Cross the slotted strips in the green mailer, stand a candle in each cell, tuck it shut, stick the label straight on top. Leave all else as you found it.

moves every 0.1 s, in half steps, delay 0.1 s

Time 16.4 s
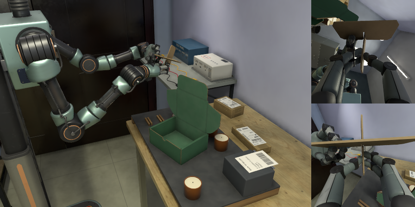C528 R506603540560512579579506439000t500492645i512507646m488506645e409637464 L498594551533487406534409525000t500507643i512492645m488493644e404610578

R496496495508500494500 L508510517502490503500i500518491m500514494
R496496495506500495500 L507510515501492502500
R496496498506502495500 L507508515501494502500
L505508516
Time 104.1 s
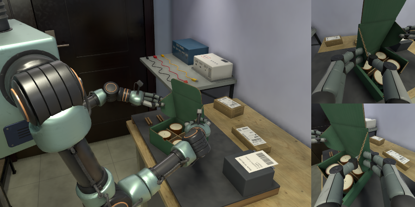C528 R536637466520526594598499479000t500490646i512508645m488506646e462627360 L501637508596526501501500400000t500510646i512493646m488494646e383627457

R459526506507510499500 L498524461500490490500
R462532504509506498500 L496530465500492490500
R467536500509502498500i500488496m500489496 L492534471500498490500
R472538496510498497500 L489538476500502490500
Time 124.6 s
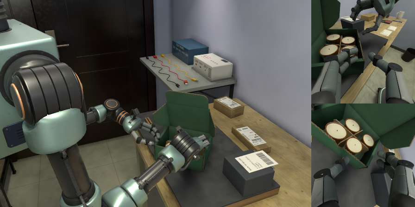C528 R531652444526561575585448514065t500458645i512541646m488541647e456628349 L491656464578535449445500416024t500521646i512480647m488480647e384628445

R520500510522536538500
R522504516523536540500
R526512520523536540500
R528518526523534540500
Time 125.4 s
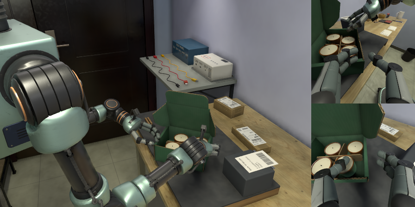C528 R542657453532553579591505460065t500458645i512541646m488541647e462627357 L491656464578535449445500416024t500521646i512480647m488480646e384628445

R527524532514520522500
R524520524508512514500
R522514516502506506500
R517510512 Lm500497501
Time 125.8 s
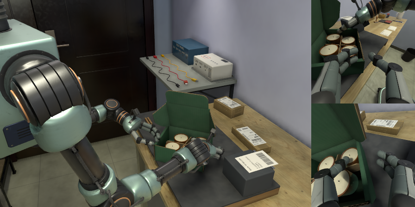C528 R548662461534551579581525448065t500458645i512541646m488541647e467625365 L491656464578535449445500416024t500521646i512480647m488480646e384628445

R512506509
R506502505
R502500503
hold
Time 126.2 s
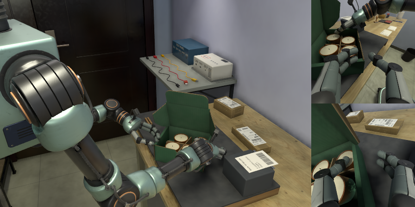C528 R551664462535551579581526447065t500458645i512541646m488541647e469625367 L491656464578535449445500416024t500521646i512480647m488480646e384628445

hold
hold
R500502500
R503506500
R504508499
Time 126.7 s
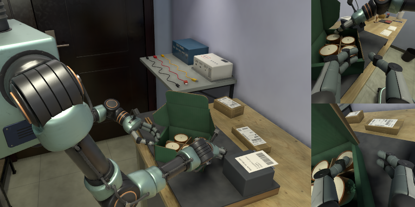C528 R551664462535551578581525447065t500458645i512541646m488541647e469625367 L491656464578535449445500416024t500521646i512480647m488480646e384628445

R503510500
R500510500
R498508501
R496508501499500498500
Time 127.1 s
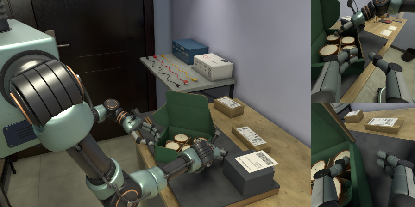C528 R552666463535551579581526447066t500458645i512541646m488541647e470624368 L491656464578535449445500416024t500521646i512480647m488480646e384628445

R491508502
R486508505496498498500
R482508506496496498500 Lm500499502
R481508507494496499500t500500501 Lm500499502
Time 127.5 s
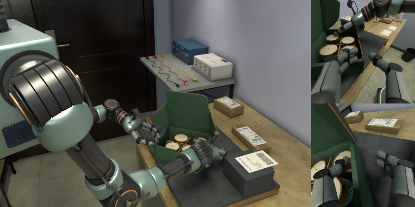C528 R551666463535550579581525448066t500458645i512541646m488541647e469624368 L491656464578535449445500416024t500521646i512480647m488479647e384628445

R481508505494496499500 Lm500499501
R481508505496496498500
R482508503496496498500
R482508503496496498500
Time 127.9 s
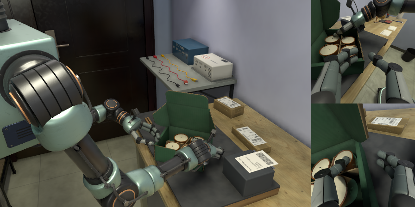C528 R548666465533551579583524449066t500458646i512541646m488541647e467625369 L491656464578535449445500416024t500521646i512480647m488480647e384628445

R484508502494496499500
R485508504494496499500t500499500 Lm500499500
R487508503
R491508502496498498500
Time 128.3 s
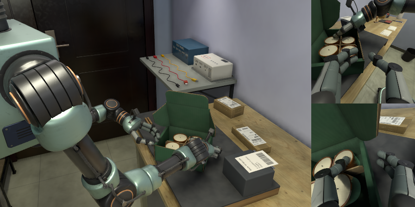C528 R546665466532552579584523451065t500458646i512541646m488541647e466625369 L491656464578535449445500416024t500521646i512480647m488480647e384628445

Lm500499500
hold
Rt500499500
R494508499
R494504499
R495500496
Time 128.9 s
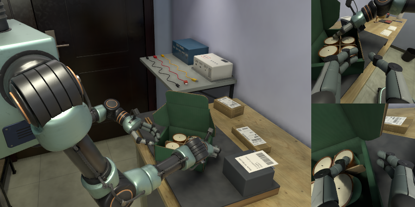C528 R546665466532552579584523451065t500458646i512541646m488541647e466625369 L491656464578535449445500416024t500521646i512480647m488480647e384628445

R497492492499498498500t500498500
R497482487502496499500t500504500i500496501m500496500 Lm500498500
R497478477506494501500t500512500i500488501m500488500
R495480464510490503500i500488500
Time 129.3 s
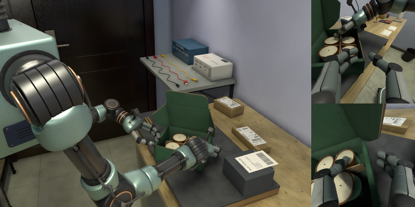C528 R545663464531552580585523453064t500459646i512540647m488539647e466625368 L492656464578535449445500416024t500521646i512480647m488481646e384628445

R493484455512488503500t500501500i500499500m500499500
R490484455515486503500t500505499i500496499m500496499 Lm500498501
R486488453516486505500t500504500i500497500m500497500
R483490455516486505500t500505499m500495499
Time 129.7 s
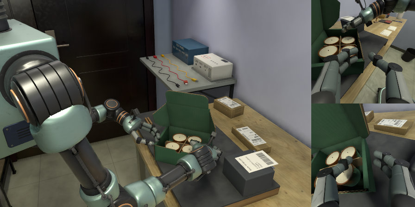C528 R543660454521544587588530464045t500468645i512531646m488531646e468626355 L491656464578535449445500417024t500521646i512480647m488480646e384628445

R482492463512486503500t500507499i500494499m500494499
R482494473510490503500t500501500i500499500m500499500
R483496485507494502500 L497506502
R482498496 L495506506
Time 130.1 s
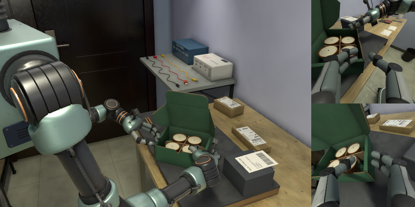C528 R540659448514538592590535472038t500472645i512527646m488527646e469626348 L491656464578535449445500416024t500521646i512480647m488480646e384628445

R482498503 L491506515m500498501
R479498506 L489506521
R475498507 L486506531
R472498509m500499500 L484506538
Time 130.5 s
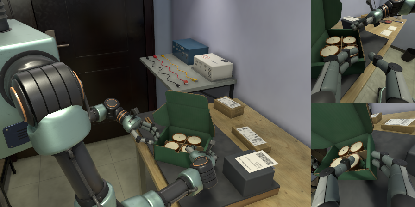C528 R537659449513537592590535473040t500472645i512528646m488529647e467626347 L491655467578535448445500417023t500521646i512480647m488481646e383628447

R470498510m500498500 L485506539
R471498512 L486506541m500496502
R470500510m500497500 L488506540
R473500511 L489506541m500494502
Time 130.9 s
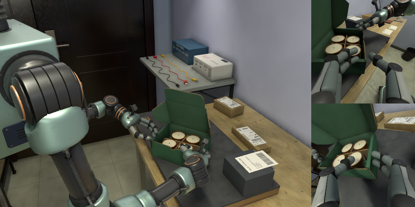C528 R531659450513538592590535473040t500472645i512528646m488530647e462627348 L489655474578535448445500417023t500521646i512480647m488483646e382628453

R474500512 L491508540m500494501
R473498514m500496499 L492508542m500494501
R473498514 L492508542m500493501
R472498516 L495508542
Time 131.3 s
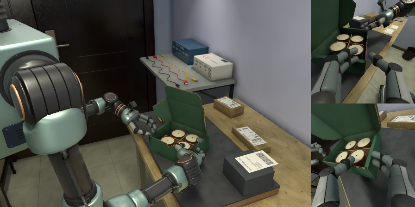C528 R526659453513538592590535473040t500472645i512528646m488529647e456628350 L487655483578535448445500417024t500521646i512480647m488481647e382626462

R474498515 L496508541
R477498516m500496500 L498508537
R480500513 L497508532
R484500512 L498506527
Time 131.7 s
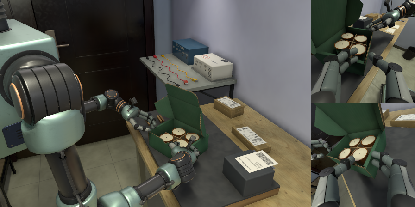C528 R521659456513538592590535473040t500472645i512528646m488528647e452628352 L487655490578535448445500417024t500521646i512480647m488481646e383625468

R489498509 L497508520
R492498506 L499508511m500494502
L498508507
Lm500492502
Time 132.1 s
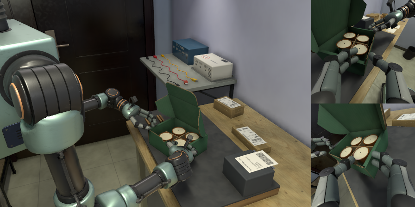C528 R520659456513538592590535473040t500472645i512528646m488529647e451628353 L488655493578535448445500417023t500521646i512480647m488482646e384624470

Rm500496499
hold
Rt500498500i500502500m500498499 Lm500491502
R500498503
R504496502 L497506502m500490502
R514496502500504500500 L497506500
R522496506497510500500
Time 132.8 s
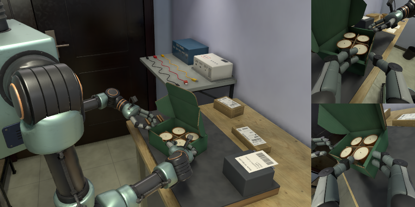C528 R520659457513538592590535473042t500470645i512530647m488528646e452628353 L488655493578535448445500417023t500521646i512480647m488481646e384624470

R530502512493520501500m500500501 L497506500m500490503
R535506519490526503500m500502500 L499506498
R534510522490528503500
R536510523491526502500m500502500 Lm500490502
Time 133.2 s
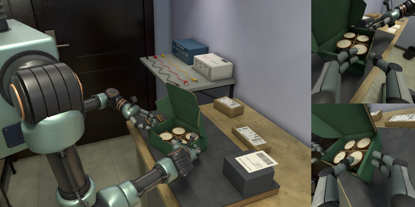C528 R527659459526542587584534458042t500470645i512530647m488528646e451628360 L487655492578535448445500417024t500521646i512480647m488480647e384624470

R532512521493518501500
R529512521496510501500
R525516519
R522514518
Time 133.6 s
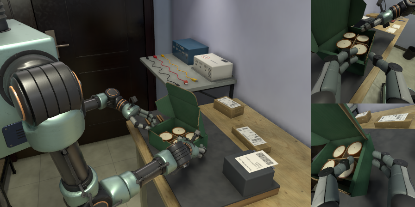C528 R533662464535546582579533448043t500470645i512530647m488529646e453627366 L487655492578535448445500417024t500521646i512480647m488480647e384624470

R517510512
R511506507
R505504504
Lm500491502
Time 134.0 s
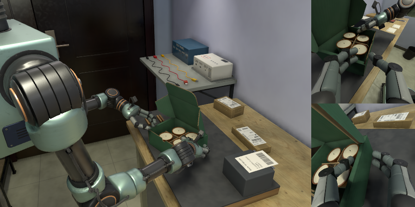C528 R536664466535546582579533448043t500470645i512530647m488529646e456627368 L488655492578535448445500417024t500521646i512480647m488480646e384624470

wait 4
R500500500
hold
Lm500492502
R500500500
hold
hold
R502502499500502500500
R502506499
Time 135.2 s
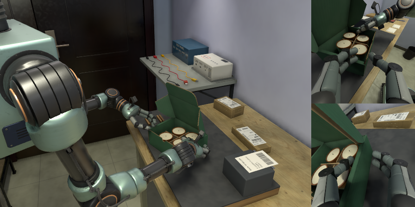C528 R537665467535546582579533448043t500470645i512530647m488529646e457627368 L487655492578535448445500417024t500521646i512480647m488480647e384624470

R500510500
R500510500
R500508500
R497506500
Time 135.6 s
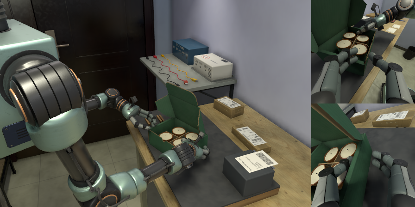C528 R537667467535546581578533447043t500470645i512530647m488529646e457627368 L488655492578535448445500417024t500521646i512480647m488479647e384624470

R496504501
R492502503497500500500 Lm500493503
R492502506
R491502507 Lm500494502
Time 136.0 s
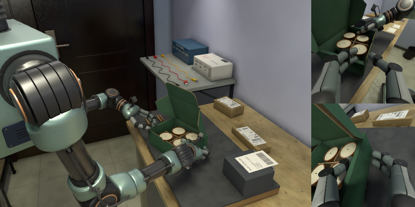C528 R536667467536546581578532447043t500470645i512530647m488529646e456627369 L487655492578535449445500417024t500521646i512480647m488479647e384624470

R492504506500500500500
Rt500499501
R496504501
hold
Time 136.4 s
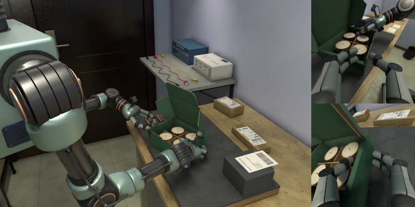C528 R535667468536546581578533447043t500470645i512530647m488529646e455627369 L488655492578535449445500417024t500521646i512480647m488480647e384624470

hold
hold
Lm500494501
hold
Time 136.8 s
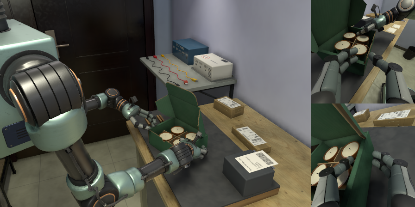C528 R535667468536546581578533447044t500469646i512530647m488529646e455627369 L488655492578535449445500417024t500521646i512480647m488480647e384624470

hold
R497502500 Lm500494501
hold
Rt500501499
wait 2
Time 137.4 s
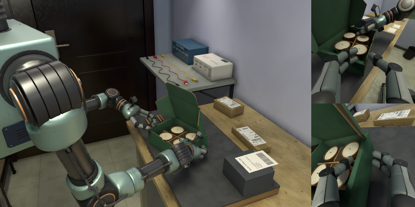C528 R535667468536546581578533447043t500469646i512530647m488529646e455627369 L488655493578535449445500417024t500521646i512480647m488480647e384624470

R497500500
R497496500
R496488495
R493480488 L497504500
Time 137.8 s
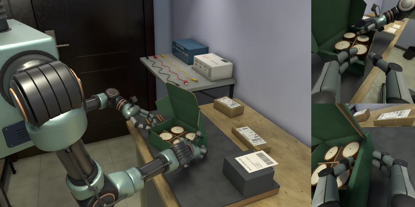C528 R535667468536547581578533447043t500470645i512530647m488529646e455627369 L488655493578535449445500417024t500521646i512480647m488480646e384624470

R487472480 L497498500
R482468471t500503500i500496500m500496500 L497492500t500501500i500499500
R480464465499496496500t500504500i500495500m500495500 L496484505500494500500
R481460459501492492500 L493476511500490500500m500498501
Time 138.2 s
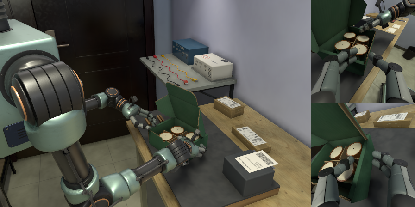C528 R532661464536547581578532447040t500471645i512528646m488528646e451628366 L488655493578536449445500416027t500521646i512480647m488475648e383624470

R485458458502486486500t500504500i500495500m500495500 L488474517499480498500m500503499
R490458455503482480500t500504500i500495500m500496500 L485472527498472497500m500504499
R495460461503480478500t500504500 L487472533498468497500m500504499
R500462467502480476500t500501500i500499500m500499500 L488470537499466496500
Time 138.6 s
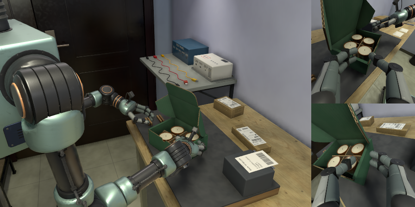C528 R530653455532542585586523456030t500475645i512523646m488522646e449629357 L485650498586534461459499409027t500522646i512479647m488477647e377625468

R507462479502484476500t500505499i500496499m500496499 L495468539499466496500
R511460491503486478500t500501500i500499500m500499500 L498468540500468497500
R516456501504484476500t500504499i500496499m500496499 L508464539500468497500
R516456505504484479500t500498501i500501501m500501501 L513464533500472497500
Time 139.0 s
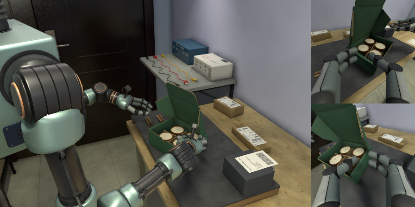C528 R531645452528536589594509466024t500479645i512520646m488520646e453628349 L485643507593533482481500402026t500522646i512479647m488478647e370626467

R515464506503488485500t500499501 L517470522499478496500
R511476504503492490500 L514478512500484497500
R504488502i500501500m500501500 L506488505
hold
